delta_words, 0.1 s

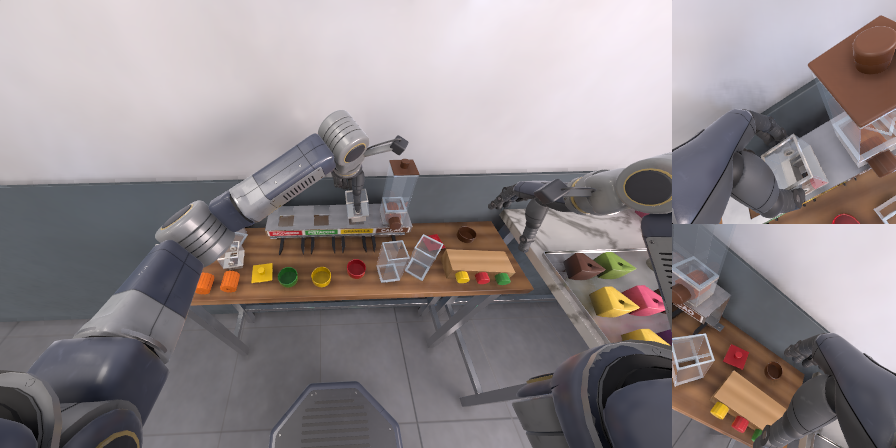R 369 377 325, 0 100 0, -4 0 100, 96, tips 15 -12 123, 21 106 124, 4 106 125, -13 107 122, -28 104 102. L 53 418 451, 14 98 -13, 2 -13 -99, 51, tips 15 -13 124, 24 -78 125, 6 -79 125, -10 -42 56, -21 -41 51. Base. Camera 1420, 0 76 65, 100 0 0

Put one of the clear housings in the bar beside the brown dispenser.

R left 1 tipaway 0 L left 1 down 3 tipaway 0 close 15t502479496i499511498m499510497r501501500l500500500 B500500500
